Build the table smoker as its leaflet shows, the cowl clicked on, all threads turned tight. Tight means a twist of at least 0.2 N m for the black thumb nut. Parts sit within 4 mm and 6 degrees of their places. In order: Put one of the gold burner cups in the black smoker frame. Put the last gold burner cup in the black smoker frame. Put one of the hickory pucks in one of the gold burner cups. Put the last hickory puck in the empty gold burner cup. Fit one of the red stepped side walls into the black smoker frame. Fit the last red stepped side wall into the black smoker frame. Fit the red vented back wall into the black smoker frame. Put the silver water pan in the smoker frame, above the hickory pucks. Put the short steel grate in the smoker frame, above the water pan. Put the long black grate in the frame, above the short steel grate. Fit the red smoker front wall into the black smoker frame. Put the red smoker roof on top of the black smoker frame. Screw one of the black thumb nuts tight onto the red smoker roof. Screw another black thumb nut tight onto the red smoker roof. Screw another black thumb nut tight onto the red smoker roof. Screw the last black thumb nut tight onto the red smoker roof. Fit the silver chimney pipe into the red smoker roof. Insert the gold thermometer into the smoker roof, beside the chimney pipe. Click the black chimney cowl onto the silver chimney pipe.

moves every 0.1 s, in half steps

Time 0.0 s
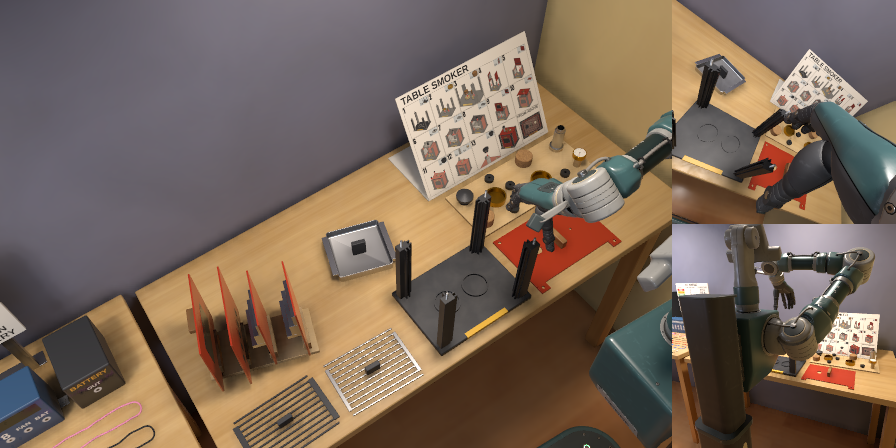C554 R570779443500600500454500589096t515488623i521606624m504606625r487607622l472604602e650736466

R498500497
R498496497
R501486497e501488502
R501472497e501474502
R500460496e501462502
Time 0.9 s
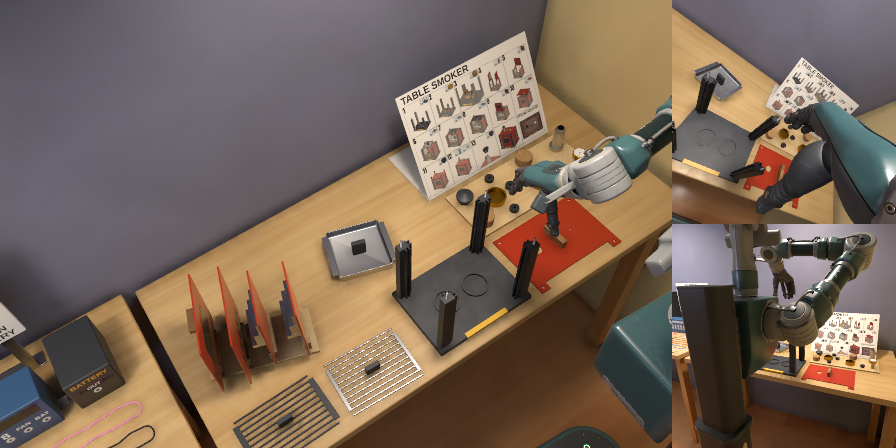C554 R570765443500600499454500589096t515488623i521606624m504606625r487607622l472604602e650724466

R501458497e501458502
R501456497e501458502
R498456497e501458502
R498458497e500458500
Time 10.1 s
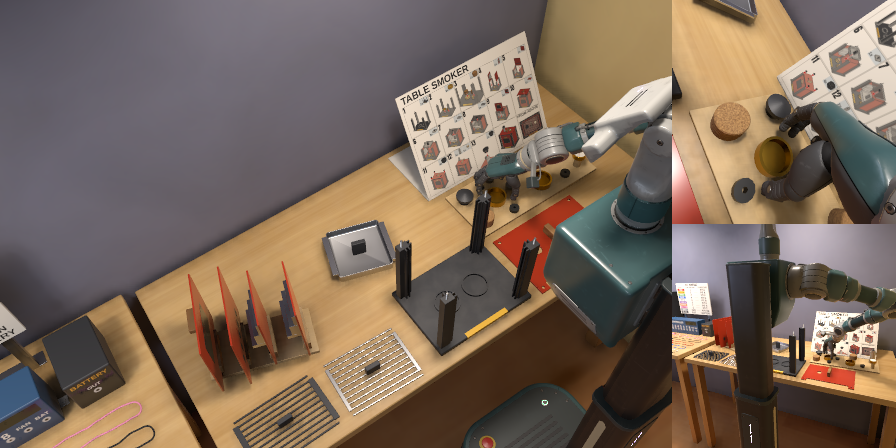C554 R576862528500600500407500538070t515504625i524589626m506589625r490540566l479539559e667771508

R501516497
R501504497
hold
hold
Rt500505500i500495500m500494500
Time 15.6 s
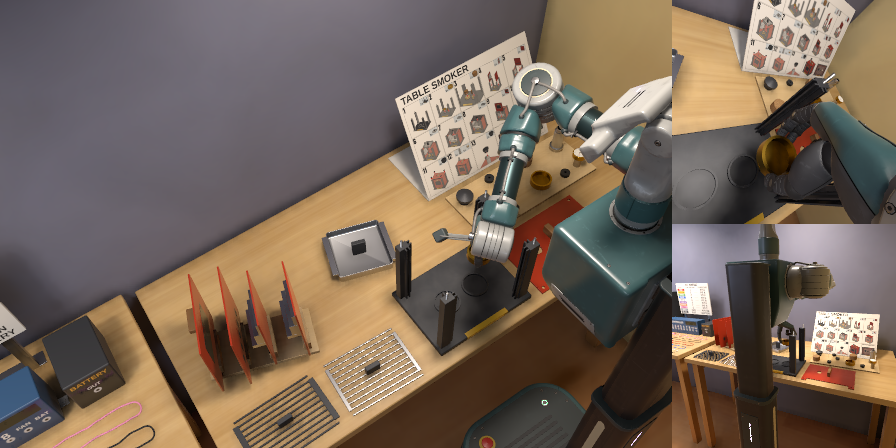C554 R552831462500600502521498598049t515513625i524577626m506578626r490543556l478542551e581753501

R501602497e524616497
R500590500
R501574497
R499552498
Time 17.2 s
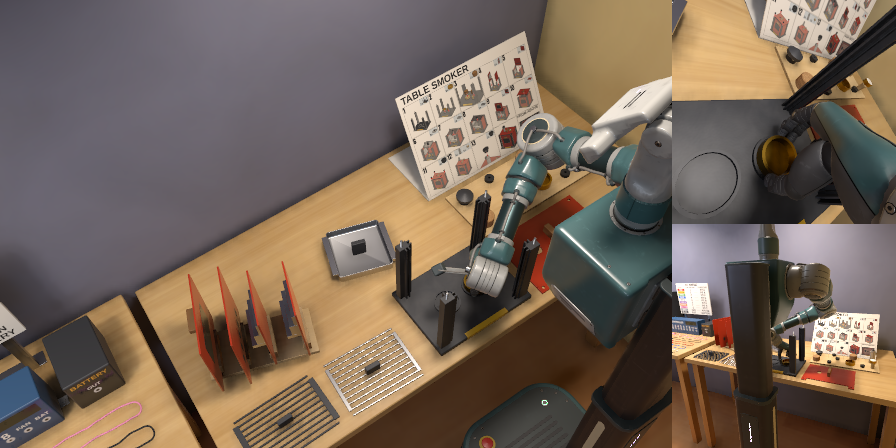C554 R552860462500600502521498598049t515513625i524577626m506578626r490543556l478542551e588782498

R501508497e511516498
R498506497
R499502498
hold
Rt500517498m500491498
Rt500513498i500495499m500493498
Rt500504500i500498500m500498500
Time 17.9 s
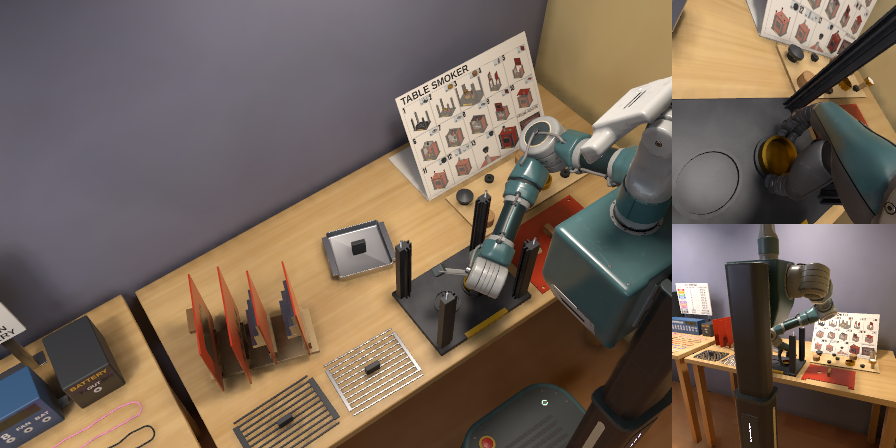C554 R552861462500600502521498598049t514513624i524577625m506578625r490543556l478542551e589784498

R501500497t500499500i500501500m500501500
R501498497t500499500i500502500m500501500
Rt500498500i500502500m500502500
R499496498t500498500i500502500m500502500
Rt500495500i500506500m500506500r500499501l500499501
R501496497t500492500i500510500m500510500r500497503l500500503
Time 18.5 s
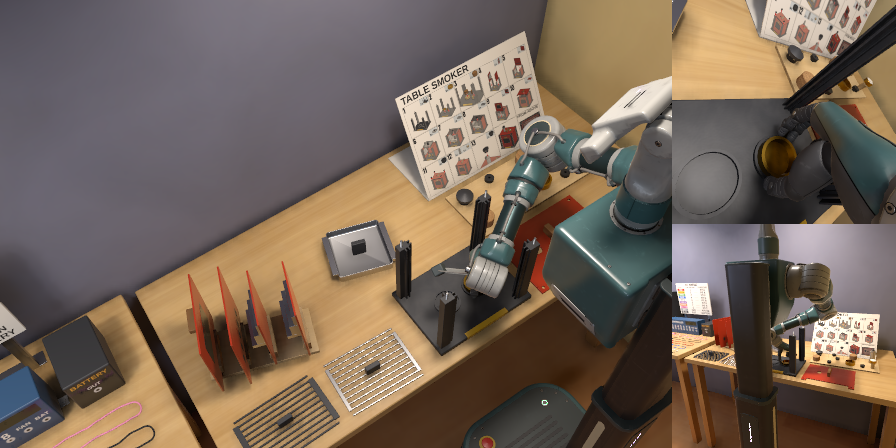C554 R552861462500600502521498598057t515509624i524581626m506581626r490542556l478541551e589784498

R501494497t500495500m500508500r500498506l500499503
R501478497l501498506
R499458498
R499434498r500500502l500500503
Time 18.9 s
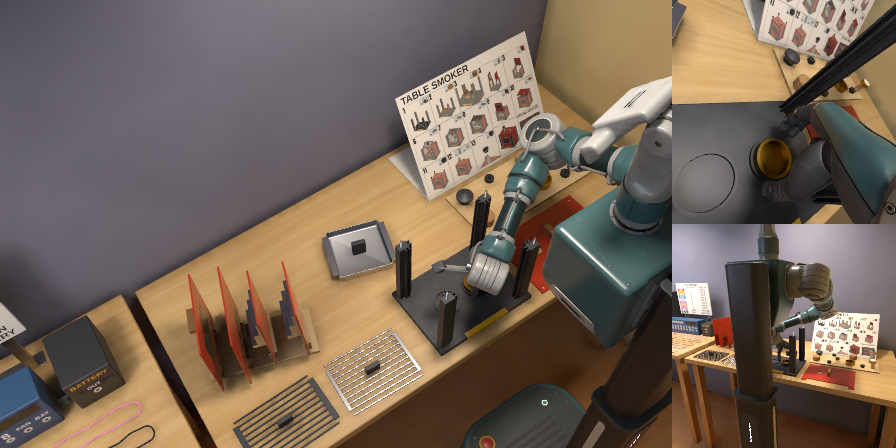C554 R552856462500600502521498598070t515504624i524589626m506589626r490540562l478539557e590782499

R500416500r500500502l500500502e497458518
R502402499r500500502e488438519
R501392497r500500502e481418519
R501390497r500500502l501500501e478402514
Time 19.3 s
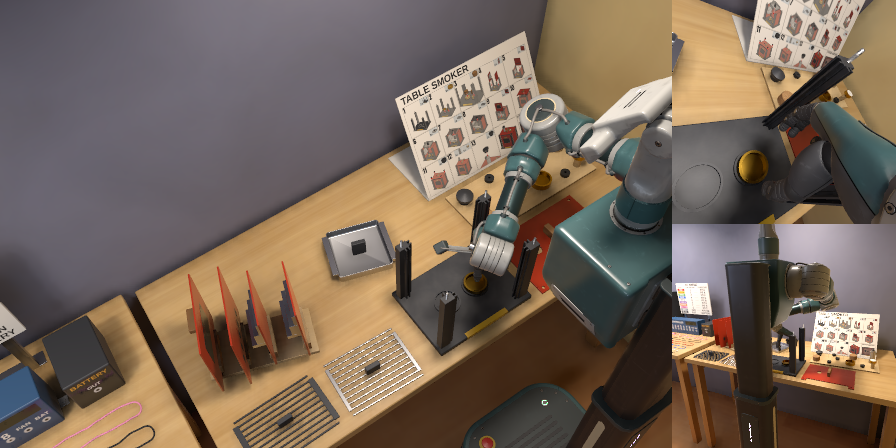C554 R552837462499600502521498598070t515504624i524589626m506589626r490540564l478539559e588770503

R501388497e480390510
R501388497e487386506
R501390497
R502392503e506352494
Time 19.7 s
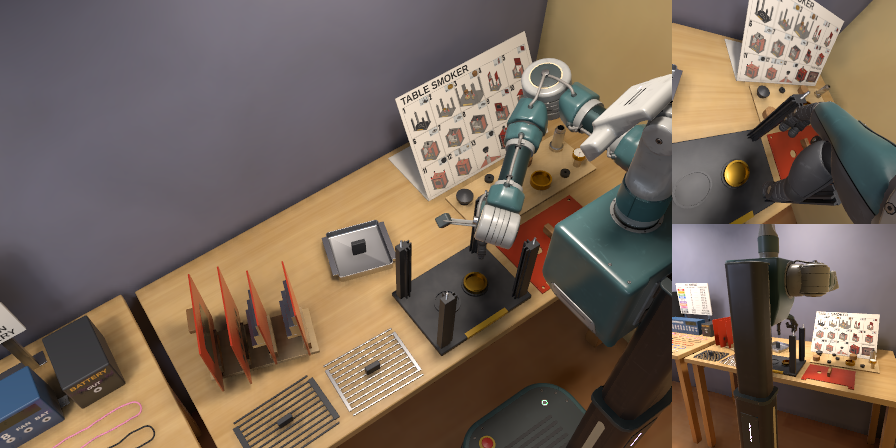C554 R552813462499600502521498598070t515504624i524589626m506589626r490540566l479539560e585748504

R511402514501502497500e521330489
R531432542501504497500e557348497
R551468569499504498500e591394516
R564492590498504501500e614434530
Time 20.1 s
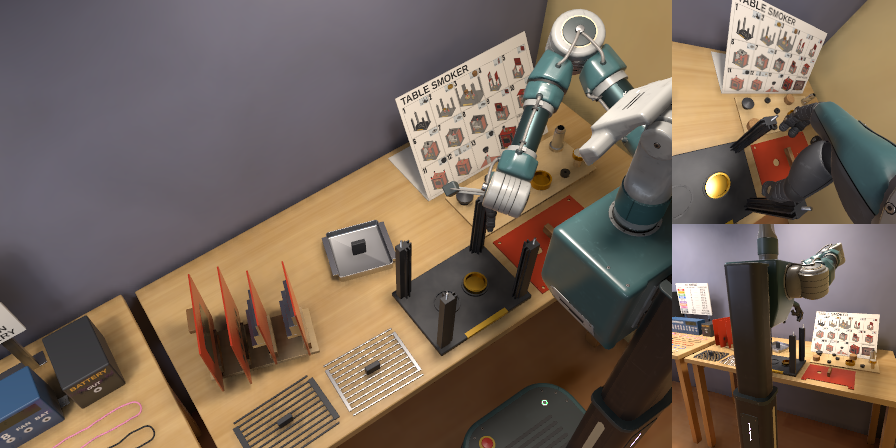C554 R558799470500600502523498597070t515504624i524589626m506589626r490540566l479539560e596718504

R565498594500504500500
R565498591499506498500
R563498588
R562500586502504499500
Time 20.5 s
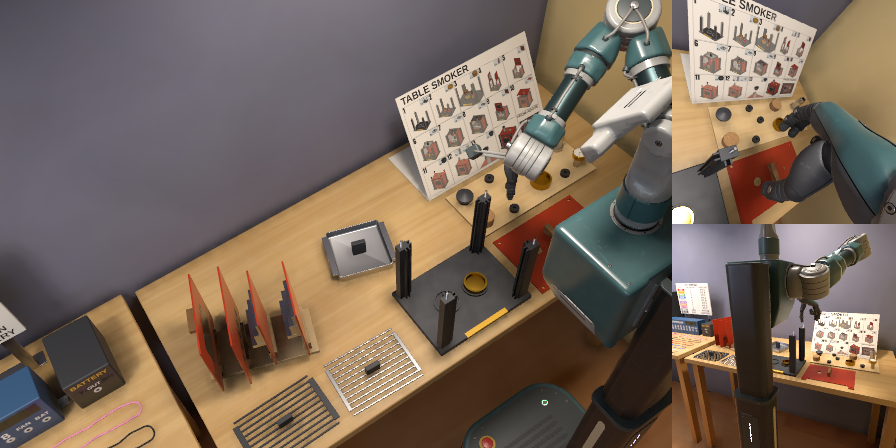C554 R572799490500600500526500597070t515504624i524589626m506589626r490540566l479539560e622715511

R560504587502504499500
R560508587502506499500
R561514589500506500500
R560522587
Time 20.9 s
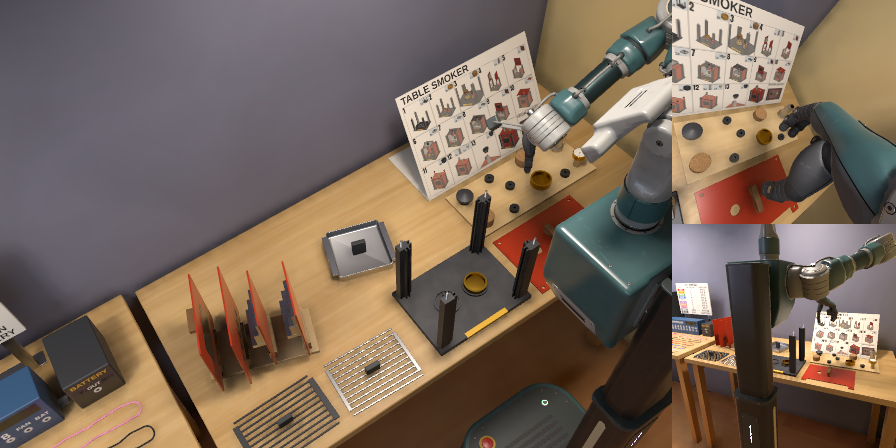C554 R585801509500600500529500596070t515504624i524589626m506589626r490540566l479539560e648720513

R558530584503504501500e602552489
R555542579503506501500e588566489
R553554576e577574487
R547568567500504500500e561574487
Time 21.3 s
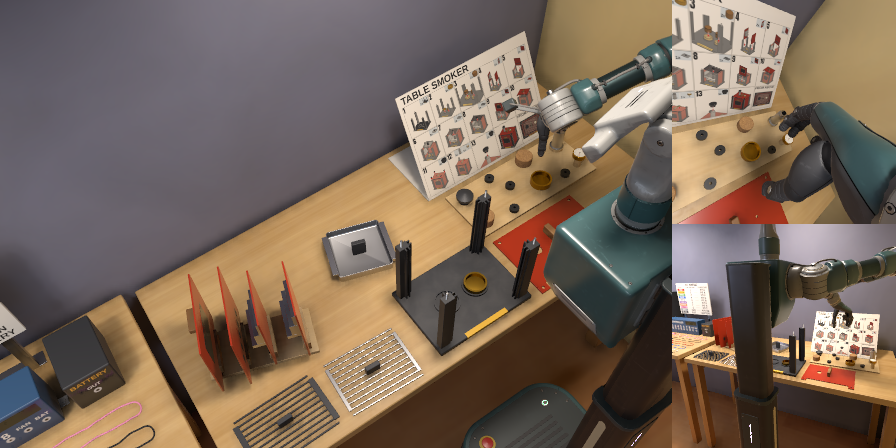C554 R598809527500600500532500595070t515504624i524589626m506589626r490540566l479539560e666732510

R539580558500506500500e540570491
R532592546e515554498
R523598535503504501500e504550502
R514602522503506501500
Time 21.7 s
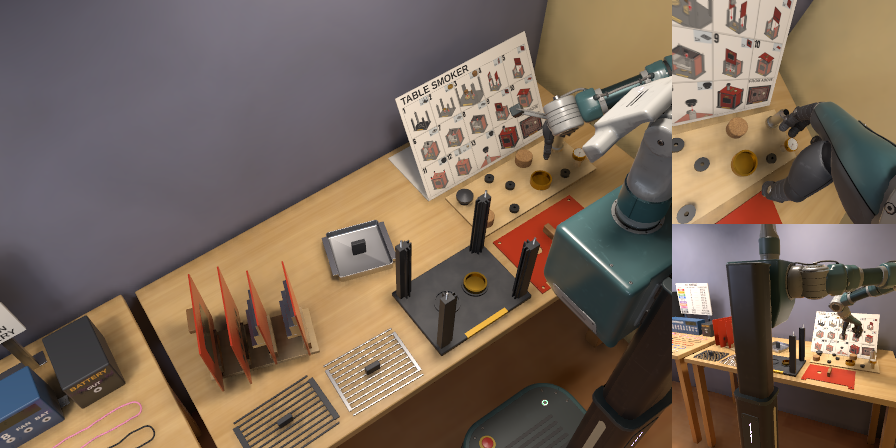C554 R605828537500600500535500594070t515504624i524589626m506589626r490540566l479539560e671744509

R509604514
R504590507500504500500
R501574502
R499552498
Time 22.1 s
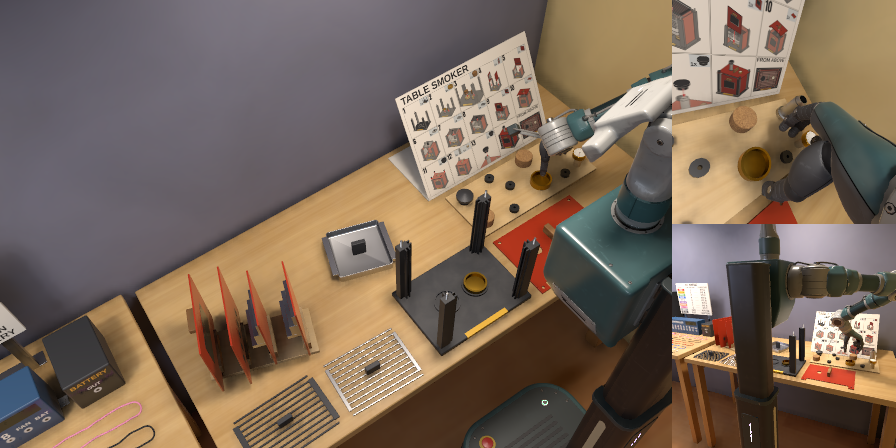C554 R607847540501600500538500593070t515504624i524589626m506589626r490540566l479539560e666753512

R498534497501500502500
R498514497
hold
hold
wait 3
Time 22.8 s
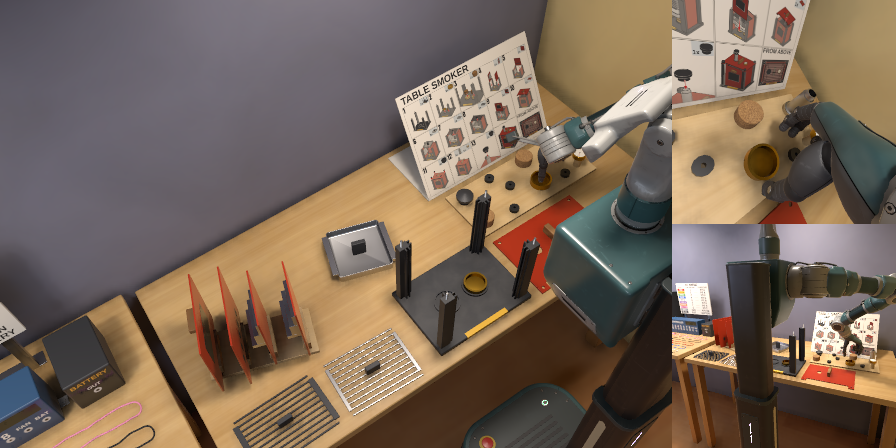C554 R607852540500600500538500593070t515504624i524589626m506589626r490540566l479539560e665756512

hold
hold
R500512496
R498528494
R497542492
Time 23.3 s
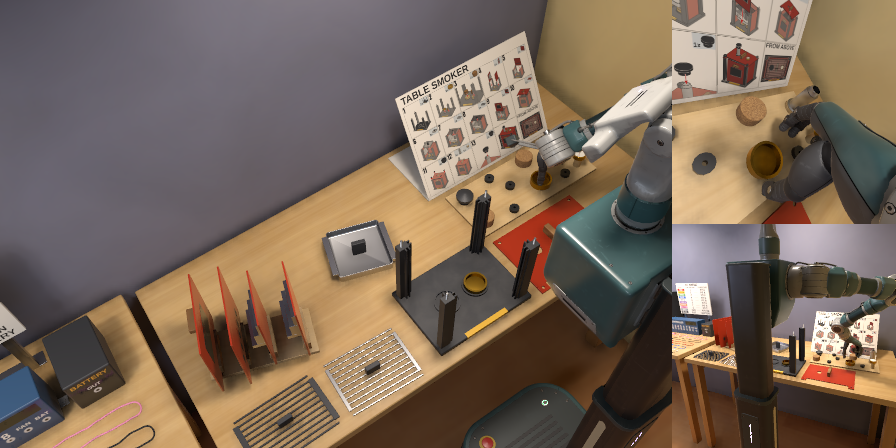C554 R607856539500600500538500593070t515504624i524589626m506589626r490540566l479539560e664757512

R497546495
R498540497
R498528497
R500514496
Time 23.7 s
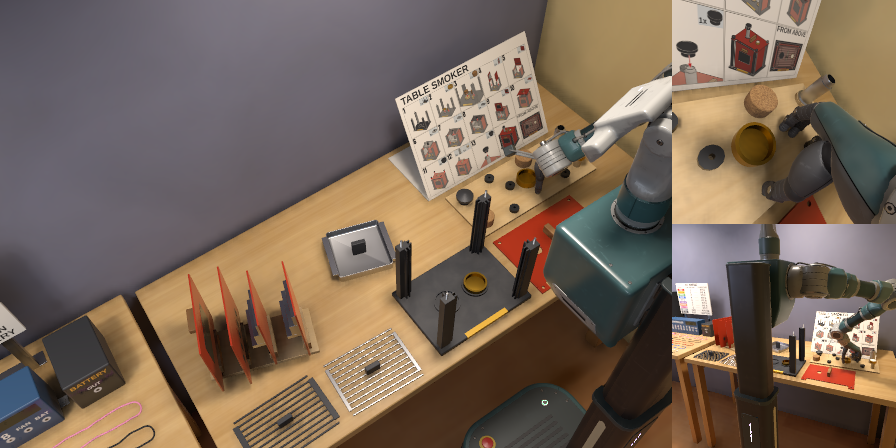C554 R607863539500600500538500593070t515504624i524589626m506589626r490540566l479539560e660762513

R501504497
hold
hold
R499478498
R499458498
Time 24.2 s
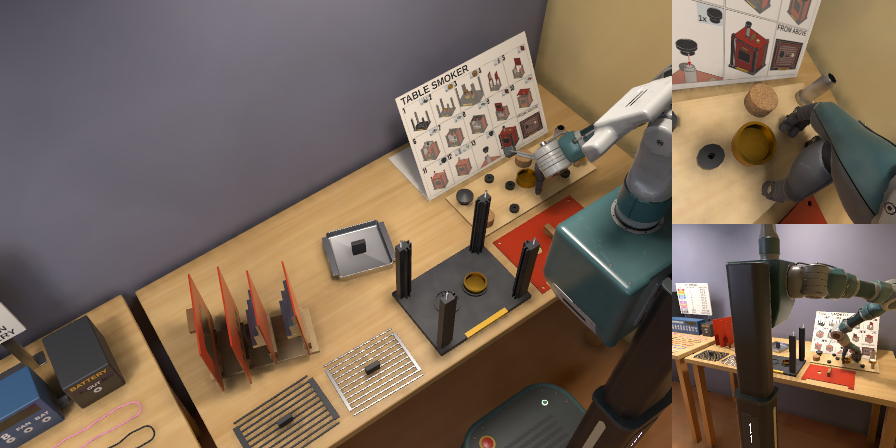C554 R607862539500600500538500593070t515504624i524589626m506589626r490540566l479539560e661762513

R499452498500490500500
R498458497500478500500
R498470497500468500500
R494482499500464500500
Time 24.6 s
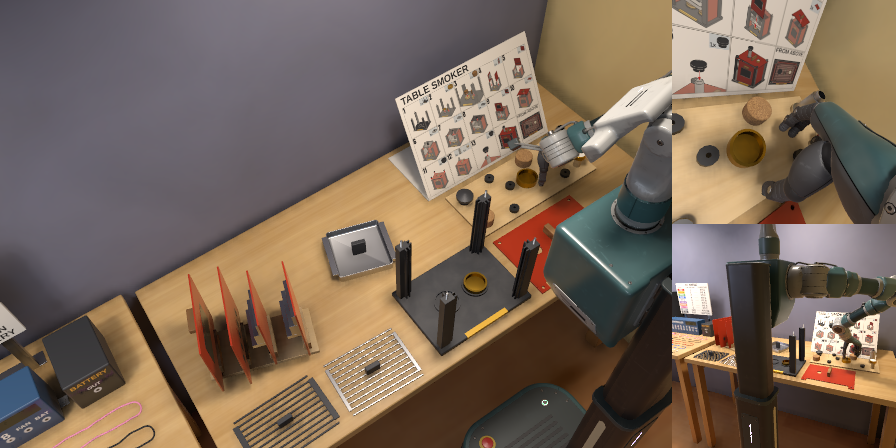C554 R606854539500600500525500597070t515504624i524589626m506589626r490540566l479539560e667757511

R493490500500460500500e534500483
R491492501500460500500
R491492501501460502500
R488492500501460502500
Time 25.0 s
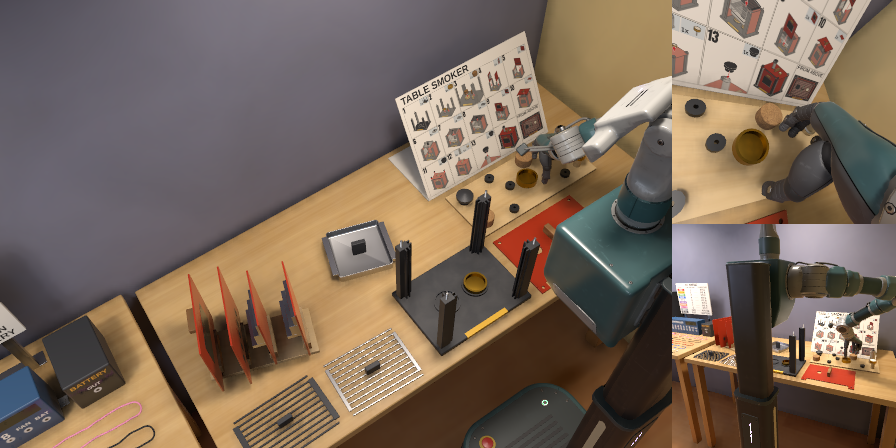C554 R605852540500600500496500600070t515504624i524589626m506589626r490540566l479539560e673756508

R488494500500460500500
R488496500500460500500
R488496500501460502500
R488496500501460502500e520502487
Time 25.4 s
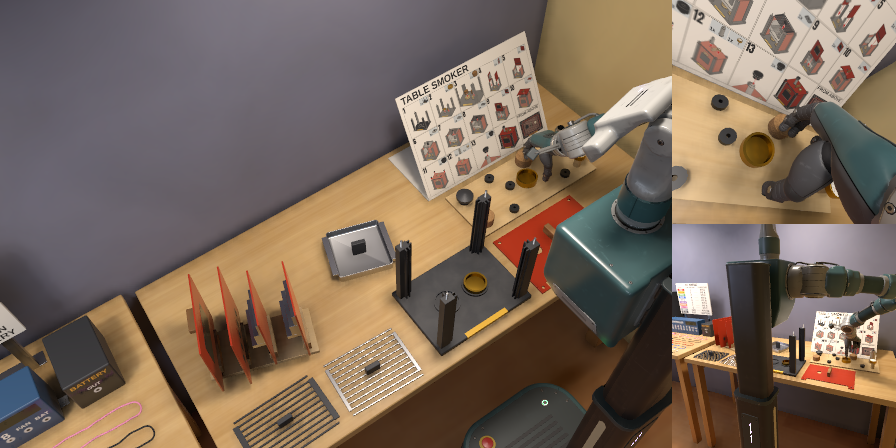C554 R602851540500600500467500595070t515504624i524589626m506589626r490540566l479539560e677755506

R489496502501460502500
R488498500500460500500
R488496503500462500500
R487498501500462500500e503498498
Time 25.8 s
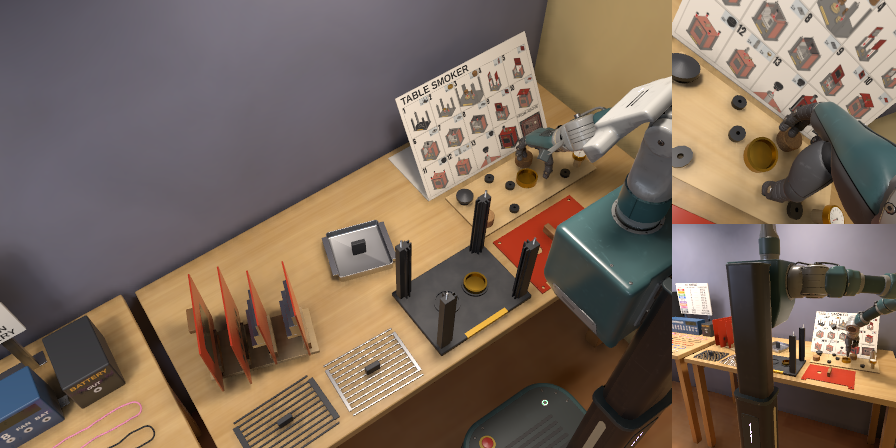C554 R600851541500600500442500581070t515504624i524589626m506589626r490540566l479539560e679754505

R488498500501466502500
R492498498501472502500
R494496499501478502500e498496501
R494498499500486500500
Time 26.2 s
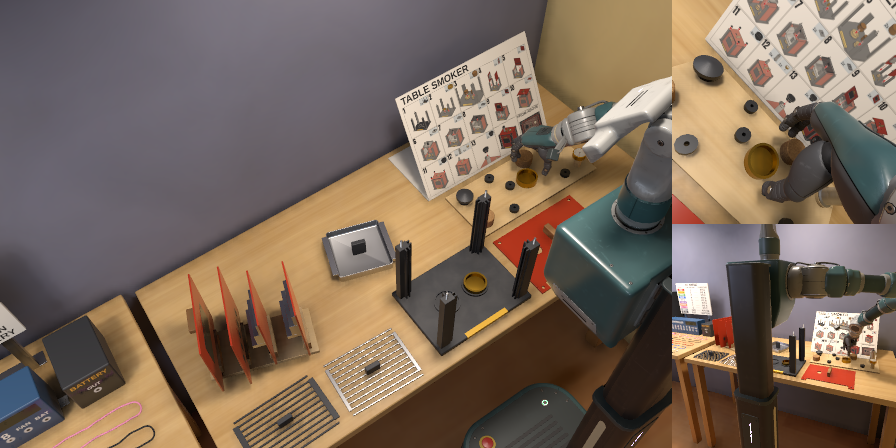C554 R598851542500600500426500567070t515504624i524589626m506589626r490540566l479539560e679753505

R499500498500494500500
hold
hold
hold
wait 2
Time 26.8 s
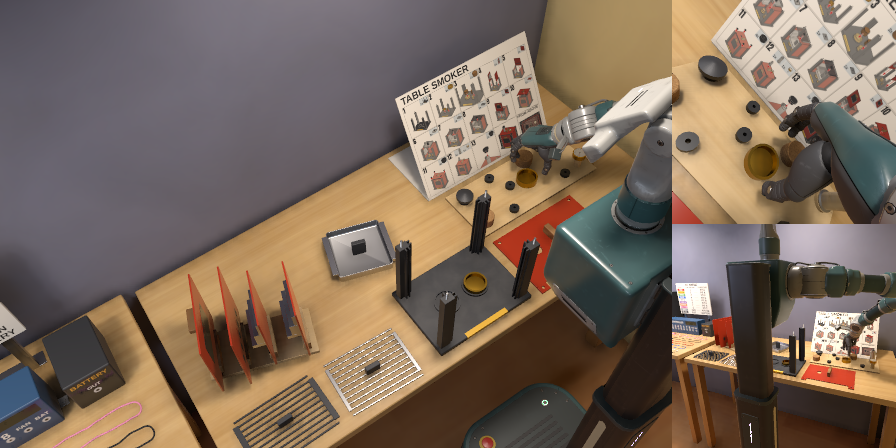C554 R598851542500600500424500565070t515504624i524589626m506589626r490540566l479539560e679753505

hold
R500500496
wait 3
R500514496
R502530496
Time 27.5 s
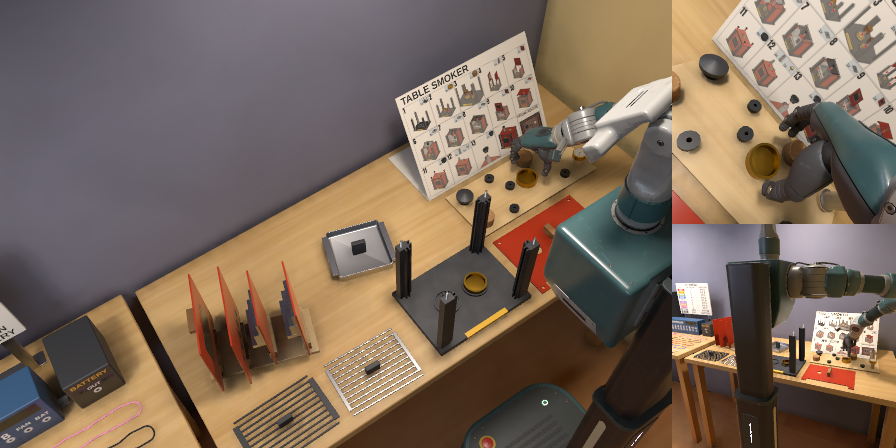C554 R598853542500600500424500565070t515504624i524589626m506589626r490540566l479539560e679754505

R502544496
R501550497
R498544497
R498530497
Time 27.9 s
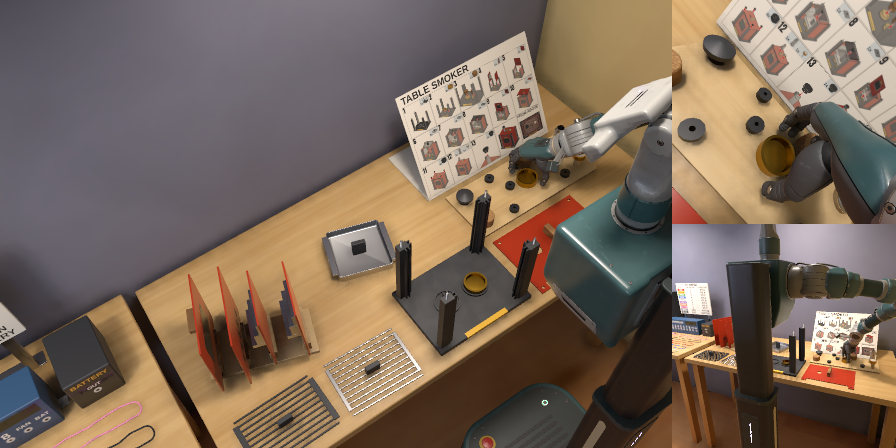C554 R598863542500600500424500565070t515504624i524589626m506589626r490540566l479539560e676760506

R500514496
R500506496
hold
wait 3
R499496498
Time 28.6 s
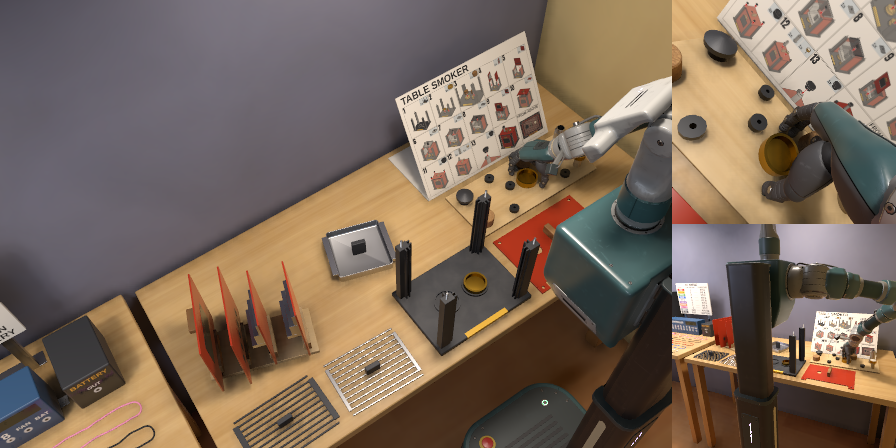C554 R598864542500600500424500565070t515504624i524589626m506589626r490540566l479539560e676762506

hold
hold
hold
Rt500505500i500495500m500495500
Rt500511500i500490500m500489500
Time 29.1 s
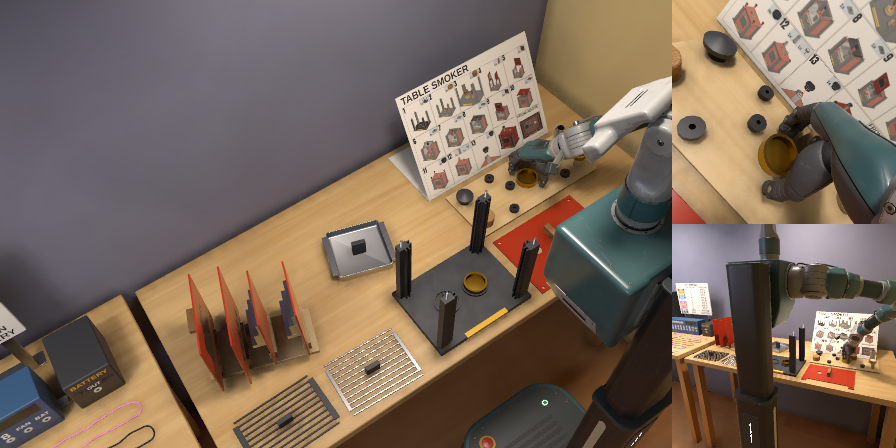C554 R598864542500600500424500565065t515507625i524587626m506587626r490540566l479539560e676761506

Rt500511500i500489500m500488500
Rt501503500i499499500m500498499
Rt501516498i499493499m500493498r500500498l500500498
Rt503532493i498486498m500486496r500500497
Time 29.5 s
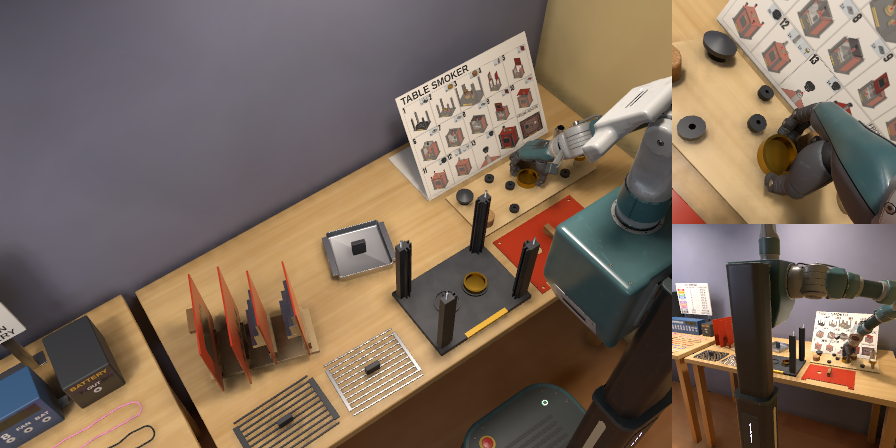C554 R598864542500600500424500565050t515515624i524580625m506580625r490540565l479539559e676761506

Rt504541487i498479496m500479494l501500497
Rt503537488m500480494r500500497
R499488498t502535489i498479496m500480494r500500497l501501498
R501468497t501530492i499482497m500483496l500500498
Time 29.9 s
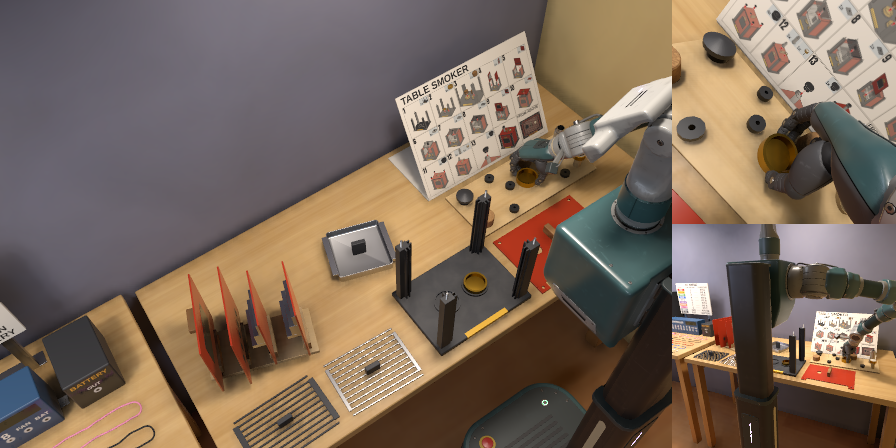C554 R598862542500600500424500565048t516517624i524579625m506579625r490540561l479540556e676761506

R501442497502494499500t501524495i499485498m500486497r500500497l500500498
R501420497502488499500t501519497i499489499m500489498l500500498
R498404497500482500500t500514498i499492499m500491499r500501497l500501498e531446485
R495394492499478498500t500510498i499494499m500494499l500501498e539464475
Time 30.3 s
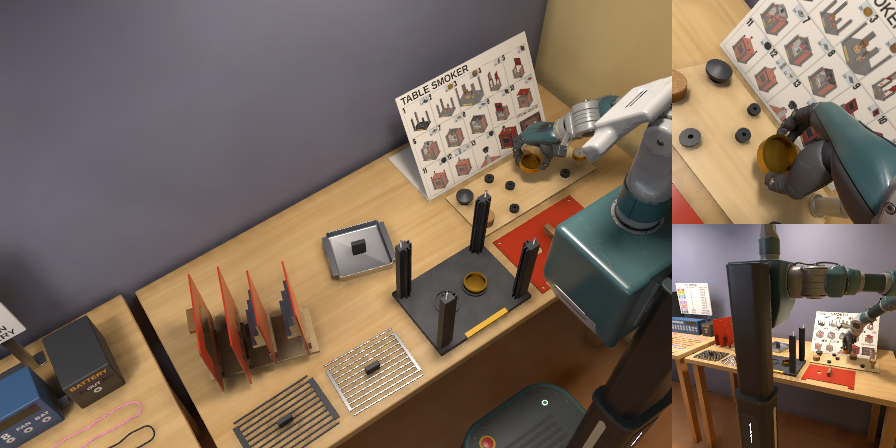C554 R598845542500600500418500558049t515515624i524579625m506579625r490541558l478540553e681752504

R492390484499476498500t500509499i499496499m500495499r500501498l500501498e542472473
R486388478500474500500t500510499i499495500m500494499r500501498
R479390471500474500500t501516498i499493499m500492498r500501499l500501499
R473396461500474500500t502523496i499489499m500489497r500502499
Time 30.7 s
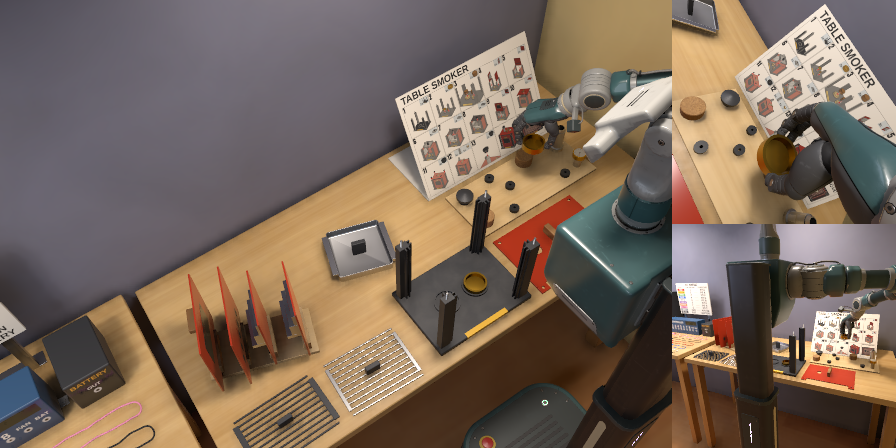C554 R595823537500600500409500542049t515514624i524578625m506578625r490542556l478541551e688746498

R466402450500476500500
R461412439499476498500t502523496
R455422429499474498500t501522496
R448434422500474500500e478474514
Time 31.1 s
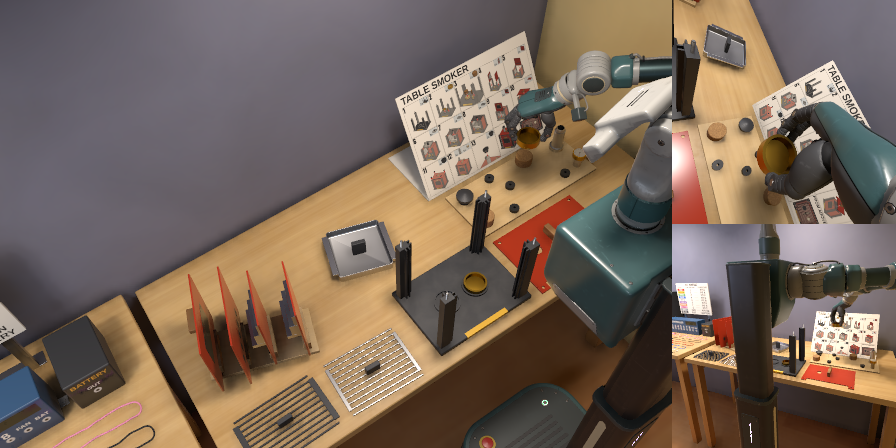C554 R587805525500600500403500525048t515515624i524578626m506578625r490543556l478542551e688743498

R442448416500476500500t501520497i498490499
R439460411500476500500m500490498
R438472407497476499500t501519497i499491499
R437482405497476499500
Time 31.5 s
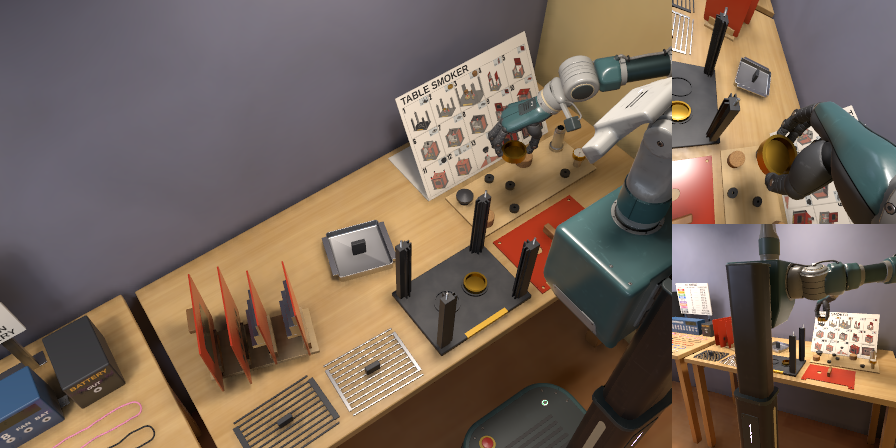C554 R574798507500600500400500507049t515515624i524578626m506578625r490543556l478542551e680737504

R435488406500476500500m501491498e433476536
R435494406500474500500t501518497e425472536
R436496403500474500500e417476534
R436500403498476501500t501517497i498492498e411482531
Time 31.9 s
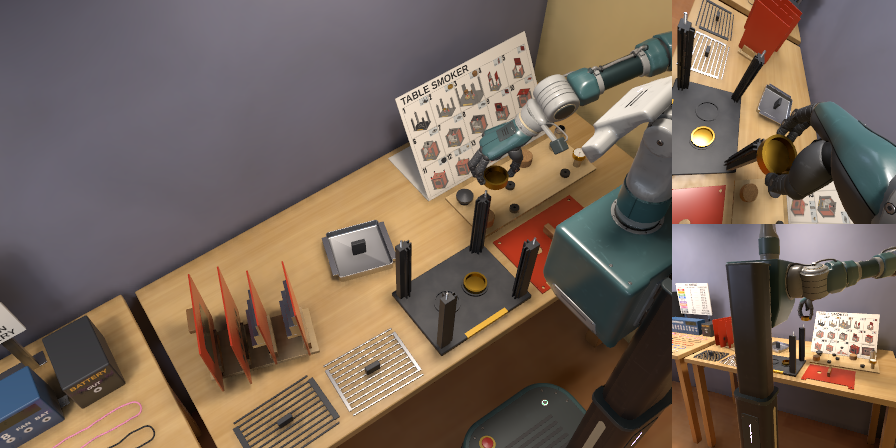C554 R560796487501600500401501489049t515515624i524578626m506578625r490543556l478542551e663732511

R436500403498476501500e403484526
R436502403498476501500e395486522
R436502403501476502500t502520497i499491499e391488515
R437502405501476502500t502522496i499490499m500490497e388488507
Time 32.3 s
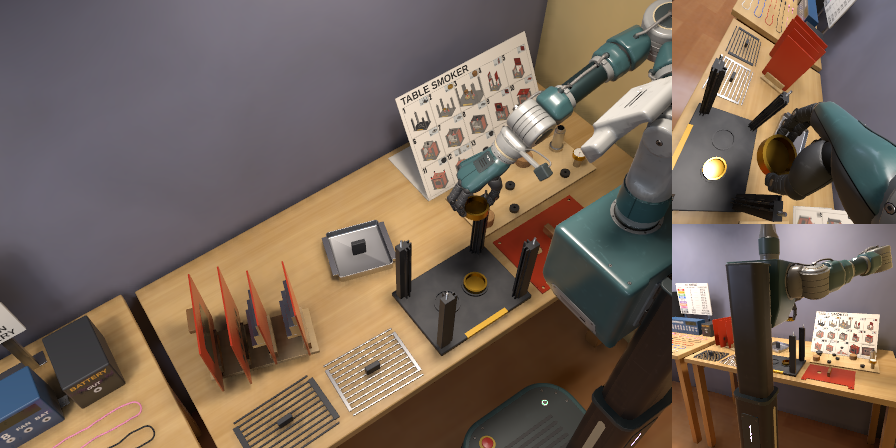C554 R547797468500600500404500472049t515514624i524578625m506578625r490543556l478542551e640728516

R437506405500476500500m500489497
R437512405498474501500
R449536423498480501500
R472572456500488500500
